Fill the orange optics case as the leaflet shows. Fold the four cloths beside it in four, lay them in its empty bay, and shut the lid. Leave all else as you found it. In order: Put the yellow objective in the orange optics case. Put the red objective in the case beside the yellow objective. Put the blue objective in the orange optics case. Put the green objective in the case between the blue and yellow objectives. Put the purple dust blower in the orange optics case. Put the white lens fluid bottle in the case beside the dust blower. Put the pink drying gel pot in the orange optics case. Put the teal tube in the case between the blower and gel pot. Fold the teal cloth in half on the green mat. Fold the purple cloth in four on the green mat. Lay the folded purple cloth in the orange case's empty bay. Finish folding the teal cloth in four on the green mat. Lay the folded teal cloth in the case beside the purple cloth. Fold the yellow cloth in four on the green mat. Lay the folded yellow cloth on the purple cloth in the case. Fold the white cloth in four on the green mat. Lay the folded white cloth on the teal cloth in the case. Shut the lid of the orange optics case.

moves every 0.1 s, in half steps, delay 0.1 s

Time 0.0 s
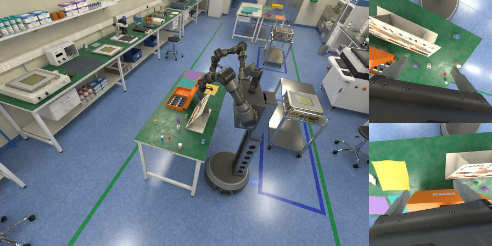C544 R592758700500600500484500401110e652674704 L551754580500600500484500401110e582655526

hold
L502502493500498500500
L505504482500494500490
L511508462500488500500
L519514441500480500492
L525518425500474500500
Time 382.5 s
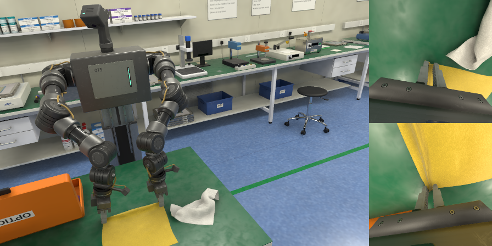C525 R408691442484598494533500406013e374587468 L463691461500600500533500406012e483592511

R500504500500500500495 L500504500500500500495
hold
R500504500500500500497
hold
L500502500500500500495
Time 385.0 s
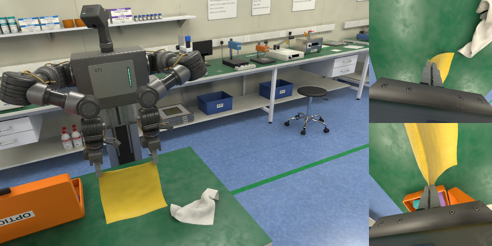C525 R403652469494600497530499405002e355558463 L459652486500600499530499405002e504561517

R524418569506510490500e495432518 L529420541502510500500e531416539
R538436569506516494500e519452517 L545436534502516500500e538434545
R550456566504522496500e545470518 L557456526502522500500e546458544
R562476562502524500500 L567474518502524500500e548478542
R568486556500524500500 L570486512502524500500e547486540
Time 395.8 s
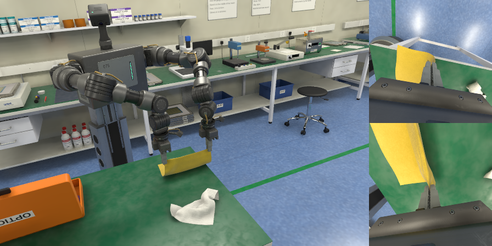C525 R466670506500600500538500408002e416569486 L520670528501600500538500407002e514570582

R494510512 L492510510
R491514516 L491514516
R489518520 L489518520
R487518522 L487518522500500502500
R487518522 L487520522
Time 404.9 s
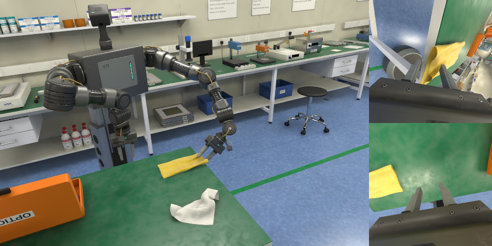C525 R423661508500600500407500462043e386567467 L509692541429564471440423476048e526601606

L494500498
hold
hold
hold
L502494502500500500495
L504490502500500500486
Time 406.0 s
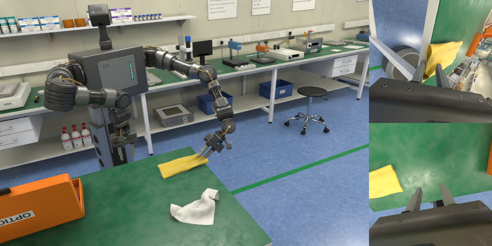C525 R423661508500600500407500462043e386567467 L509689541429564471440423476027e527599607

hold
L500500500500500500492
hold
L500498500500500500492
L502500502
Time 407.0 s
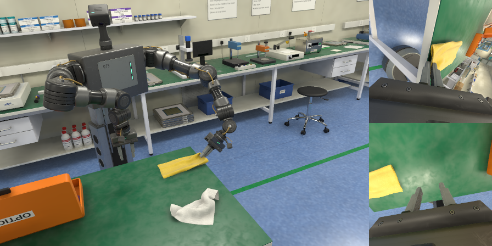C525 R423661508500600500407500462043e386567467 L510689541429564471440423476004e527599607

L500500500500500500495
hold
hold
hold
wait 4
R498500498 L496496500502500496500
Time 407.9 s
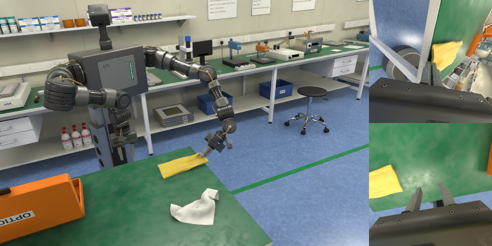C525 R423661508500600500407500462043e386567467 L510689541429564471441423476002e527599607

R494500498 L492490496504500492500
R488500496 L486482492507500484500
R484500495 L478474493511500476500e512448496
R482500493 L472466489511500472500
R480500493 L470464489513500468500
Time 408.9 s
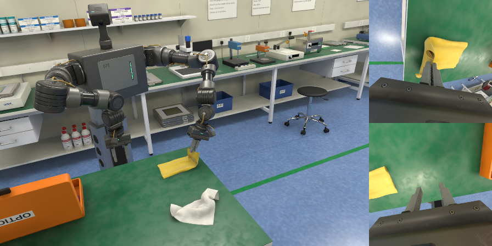C525 R417661505500600500407500462043e380567464 L497675536464592485415461465002e527576600

L461464483513500468500
L461468483513500468500
L461476483513500470500
L459494481511500474500
L457510481509500480500
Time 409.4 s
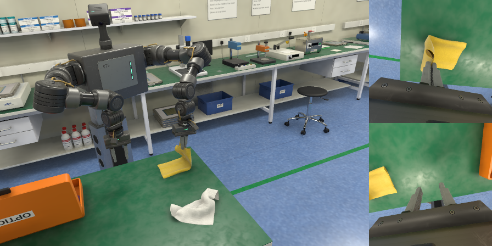C525 R416661505500600500407500462043e379567464 L487668531492600496408491462002e515564583

L457520481507500484500
L457524481505500484500
L459526483505500484500
L461526485506500486500
L463528485506500490500
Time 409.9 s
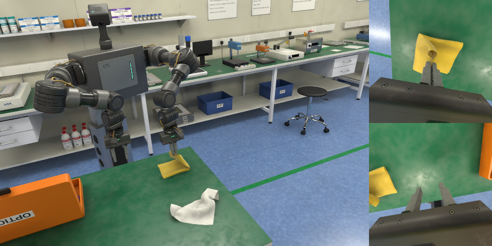C525 R416661505500600500407500462043e379567464 L476673527507600503408508462002e498567568

L465528485504500492500e457538471
L467528485502500494500e465546479
L470528487502500494500e465548481
L472528489502500494500e463540483
L474526491502500494500
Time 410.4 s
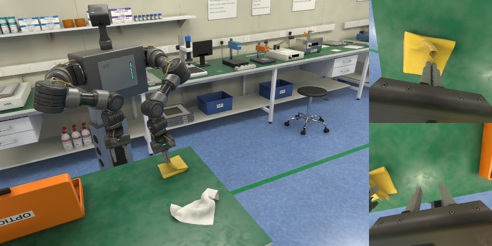C525 R416661505500600500407500462043e379567464 L467681523514599506409515462002e487577561

L482518493
L490510494
L496504498
hold
hold
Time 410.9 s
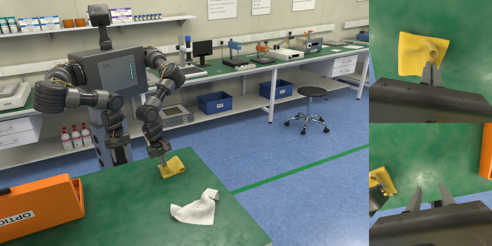C525 R416661505500600500407500462043e379567464 L463685521516599506409517462002e480582558

hold
hold
hold
L498500500500500498510
L496500498500500498515
L492500498
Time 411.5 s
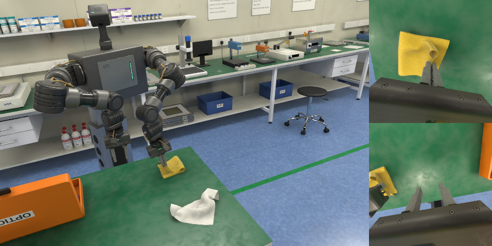C525 R416661505500600500407500462043e379567464 L463685521516599506409517462002e480582558

L490500496500500500525
L488502496
L488502496500500500503
L486506494
L484508493
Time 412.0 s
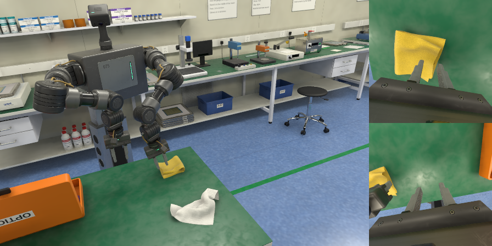C525 R416661505500600500407500462043e379567464 L460685520516598506409518462034e478582557

L480510493
L482508493
L486492494498500504500
L490472496496500508500
L498456498496500510500
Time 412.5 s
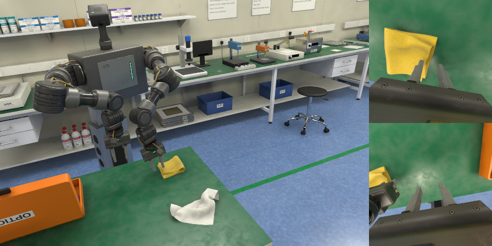C525 R416662505500600500407500462043e379567464 L456686518515599506409516462034e474584556

L506450504496500510500
L532448513496500510500
L559452524496500510500
L577456531496500510500
L583460535496500508500
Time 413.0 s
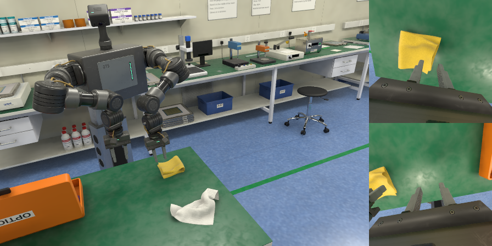C525 R416662505500600500407500462043e379567464 L462673520507600502408507462034e489574562

L585464537498500508500
L587470539498500506500
L587476541500500504500e564472560
L590482543500500502500e558476560
L590490545e552480560
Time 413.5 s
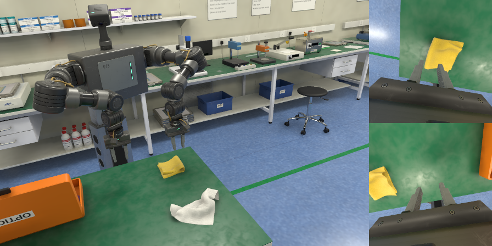C525 R416661505500600500407500462043e379567464 L485665531501600500407500462034e510566578

L592494547e550488562
L590496547e544494558
L590494547e540490559
L588496547
L588494547
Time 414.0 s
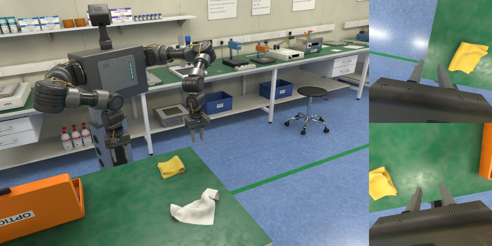C525 R416661505500600500407500462043e379567464 L509663543500600500407500462034e523563594

L584496545
L575496539
L555498528
L533498517
L514498508
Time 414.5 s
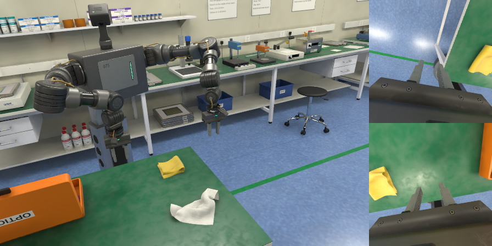C525 R416661505500600500407500462043e379567464 L529662554500600500407500462034e530562607

hold
hold
hold
hold
R510502504
R522504509
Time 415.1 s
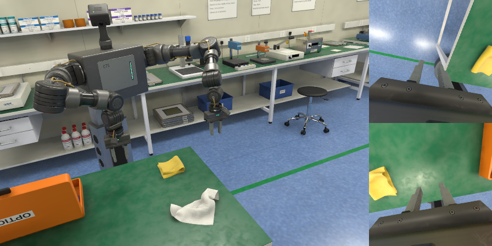C525 R416661505500600500407500462043e379567464 L531662554500600500407500462034e530561608

R545506516
R563508524 L502500500
R577510529
R583512531
R583512531e576508543
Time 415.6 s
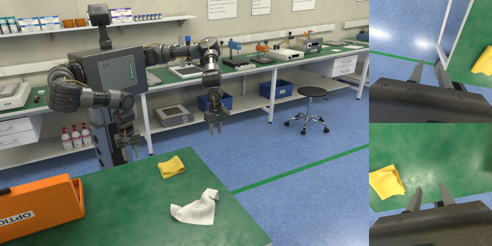C525 R429663510500600500407500462043e392569469 L531661554500600500407500462034e530561608

R583512531e574506547
R583512531
R583512531
R583512531
R585512531
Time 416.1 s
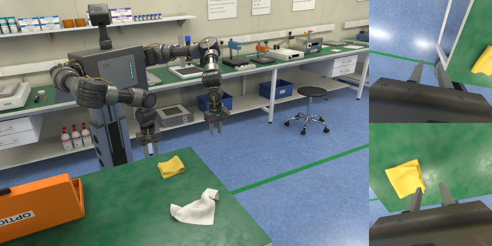C525 R452667518500600500407500462043e411572481 L531661554500600500407500462034e530561608

R585514531
R583512531
R577510529
R569510526
R551508518
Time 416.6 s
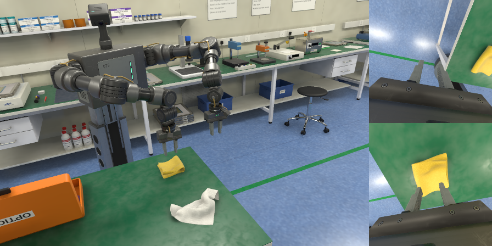C525 R474670526499600500407500462043e427576498 L531661554500600500407500462034e530561608

R532504511
R514500504
R504500500
hold
hold
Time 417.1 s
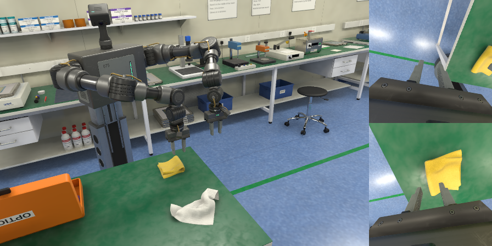C525 R482671529500600500407500462043e432577505 L531661554500600500407500462034e530561608

R500508500
R498516502
R498530504
R498544506
R498550506
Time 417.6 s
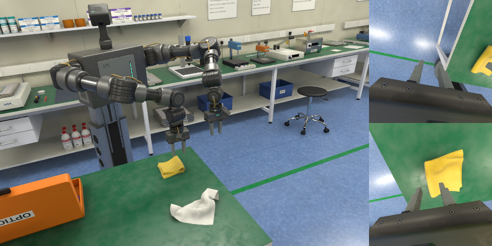C525 R482675529500600500407500462043e432580506 L531661554500600500407500462034e530561608

R498546504
R498534502
R498524500
R500520500
R500520500
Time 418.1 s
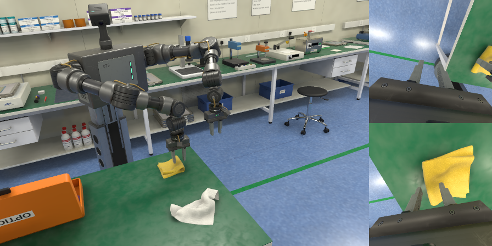C525 R482685530500600500407500462043e432587508 L531661554500600500407500462034e530561608

R500518500
R500516500e504504506
R500512500
R500506500
R500502500
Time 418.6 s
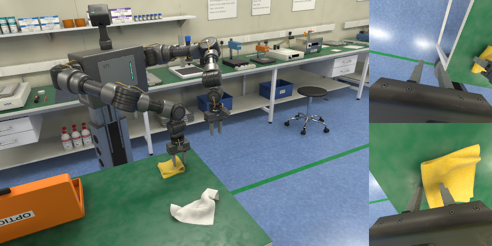C525 R482690530500600500407500462043e433590510 L531662554500600500407500462034e530562608

hold
hold
R498500500500500500494
R496500498500500500489
R496500498
R496500498500500500491
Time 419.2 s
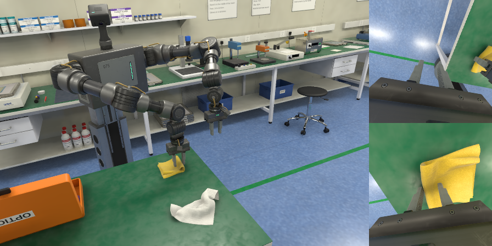C525 R481690530500600500407500462032e433590510 L531661554500600500407500462034e530561608

R496500498
R496500498500500500494
R496500498
R494500498500500500495
R494500498
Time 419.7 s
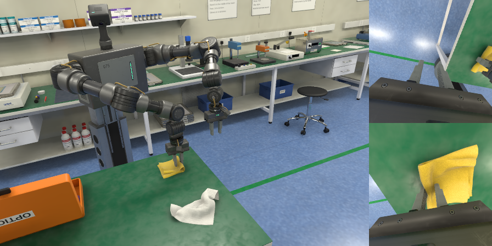C525 R480690530500600500407500462017e432590508 L531662554500600500407500462034e530561608

R494502498500500500495
R494502498
R494502498500500500496
hold
R496504500500500500495
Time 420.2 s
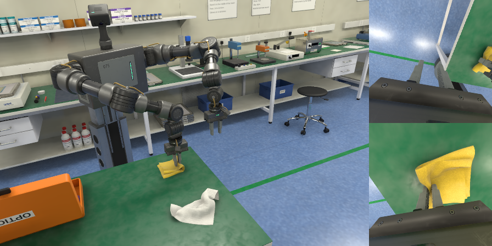C525 R479690529500600500407500462010e431589507 L531661554500600500407500462034e530561608

R496504500500500502495
R496504500
R496504500500500500500
hold
hold
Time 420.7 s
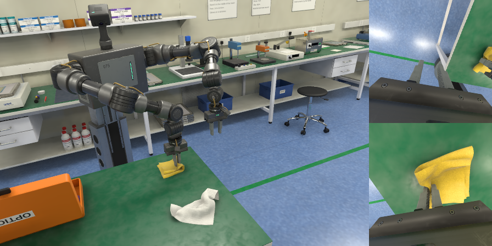C525 R479690529500600500407500462007e431589506 L531662554500600500407500462034e530561608

hold
hold
R496498500
R496492500
R494480498
R490468496
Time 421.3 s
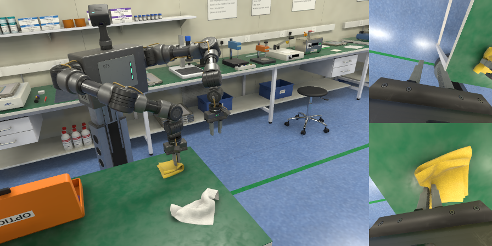C525 R478689529500600500407500462007e431589506 L531662554500600500407500462034e530561608

R482454493
R472444491
R464442489
R460440487
R457442485
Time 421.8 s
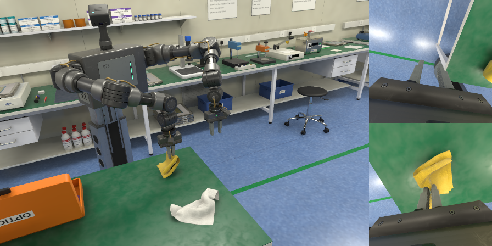C525 R471675527501600500407500462007e426580498 L531661554500600500407500462034e530561608

R453444484500502502500
R443444474500514502500e456456452
R433444462500526500500e446436450
R424448457502532500500e438436450
R420448455502536502500e430452448
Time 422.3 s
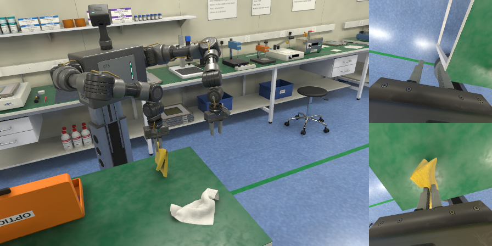C525 R457660519501600499403501474004e415567486 L531662554500600500407500462034e530561608

R420450455502536502500e422464447
R422452453500534502500e422452457
R422462453500534502500e423448465
R422472455500536502490e419462465
R422480453500536502500
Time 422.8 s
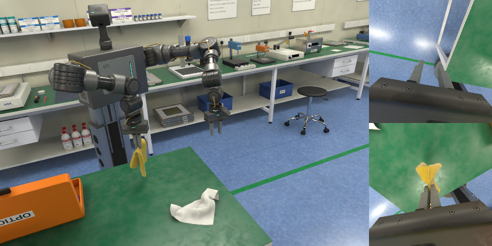C525 R436648507500600500400500506004e395554473 L531662554500600500407500462034e530562608

R422488451500536500500
R422494451500536500500
R420496451500536502500
R422494451500536502500
R424492453500534500500e405496487
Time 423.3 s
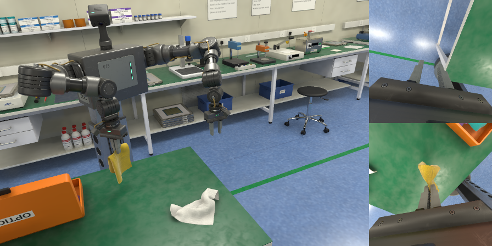C525 R415646494500600500408500538004e371552464 L531661554500600500407500462034e530562608

R422494453500534500500
R420494453500536500500
R420496455500536502500
R422496455500536502500
R425500463500532500500
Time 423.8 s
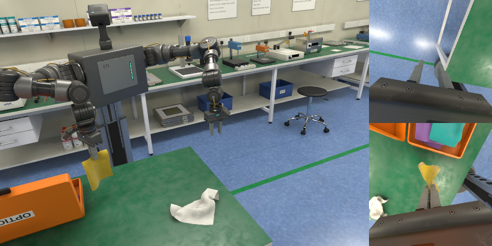C525 R394644481500600500425500566004e343554462 L531661554500600500407500462034e530561608

R427504473500528500500
R429508478498524502500e422514515
R433510484498520502500e429514517
R434512488500520500500e427522523
R434512490500520500500
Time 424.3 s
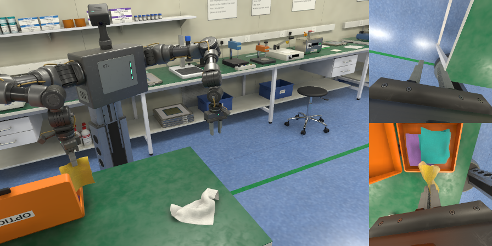C525 R375646475500600500442500581004e320558466 L531661554500600500407500462034e530561608

R434512490500520500500
R432512490500520502500
R436512490500518502500
R444510492500516500500
R460508493500514500500
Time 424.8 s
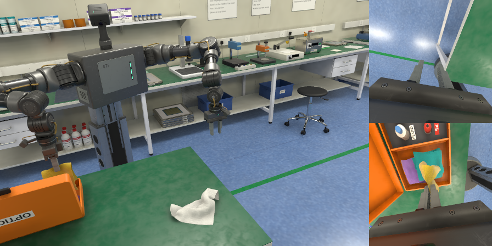C525 R358649472500600500457500590004e301566474 L531661554500600500407500462034e530561608

R476506497
R490502498498504502500
hold
R500500500
hold
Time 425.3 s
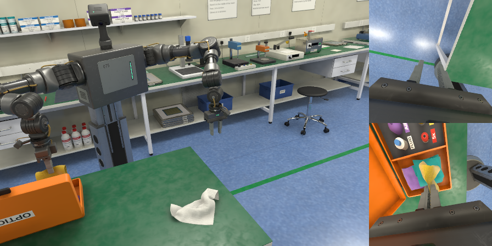C525 R353650471500600500462500593004e295570477 L531661554500600500407500462034e530561608

hold
hold
hold
hold
hold
hold
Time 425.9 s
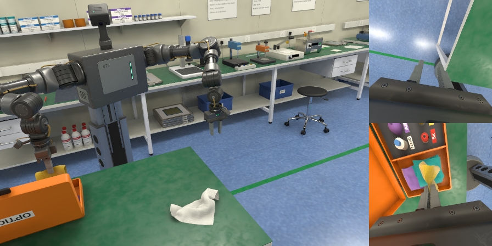C525 R353650471500600500462500593004e295570477 L531661554500600500407500462034e530561608

hold
R500500504
R498504510
R497510518
R495514522
R498520514
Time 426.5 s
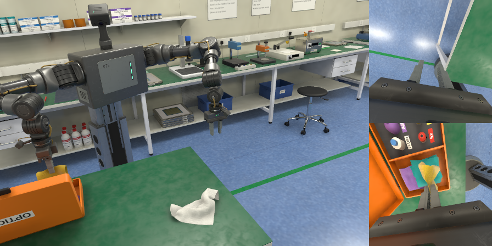C525 R352652474500600500462500593004e295570478 L531661554500600500407500462034e530561608

R504524500
R511524484
R513520472
R513520468
R513520468
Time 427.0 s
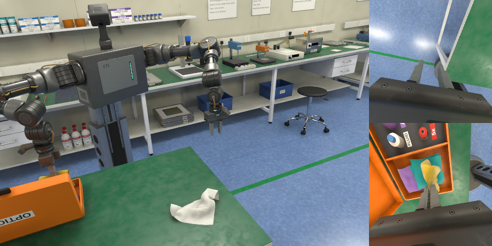C525 R354658471500600500462500593004e297570476 L531661554500600500407500462034e530561608

R513522470e520492487
R511524470
R511524472
R511526474
R511528474e520512487
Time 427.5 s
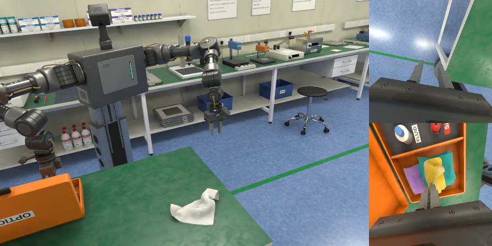C525 R358664463500600500462500593004e303569472 L531661554500600500407500462034e530561608

R511526474e514518490
R509528474e518518491
R511528474
R511528476
R511530478
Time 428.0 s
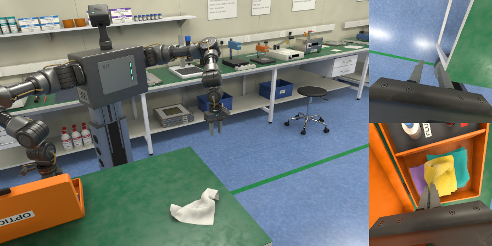C525 R361672456500600500462500593004e309573469 L531661554500600500407500462034e530562608

R509530480
R507526480
R506518486
R502510492
R502504496
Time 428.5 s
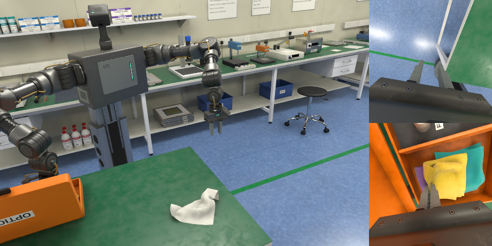C525 R363679451500600500462500593004e314575467 L531661554500600500407500462034e530562608

hold
hold
R500500500500500500510
R500502500500500500515
R500506498
R502506494500500500503
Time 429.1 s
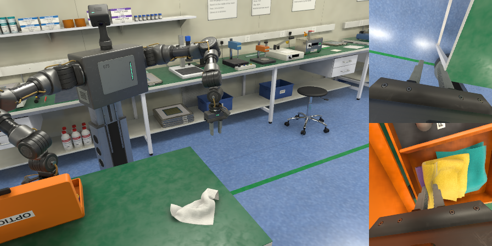C525 R363679451500600500462500593019e315575466 L531661554500600500407500462034e530562608

R504504492
R506498490
R504486492
R502472494
R500464500
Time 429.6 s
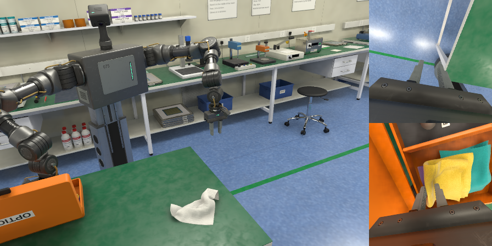C525 R364679448500600500462500593022e316575466 L531662554500600500407500462034e530562608

R500460506500500500503
R500456514
R501454522
R501454532
R501454538500500500504
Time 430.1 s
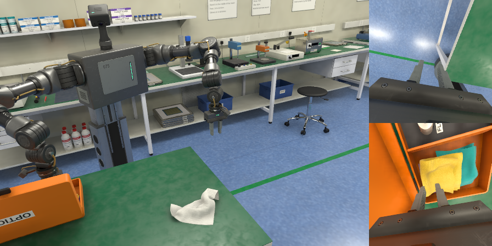C525 R364668451500600500462500593025e312572468 L531661554500600500407500462034e530562608

R501456536
R501462534
R501472526
R501482516
hold
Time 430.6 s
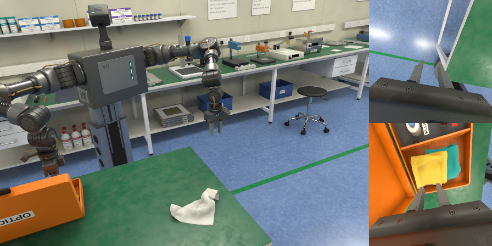C525 R364657460500600499462501593029e308569470 L531661554500600500407500462034e530562608

R500498502
hold
hold
R506500502500496500503 L498500500500496500503
R514500506500490500500e518492493 L494500498500490500500
R524498511500482500500e526486489 L490498494500482500500
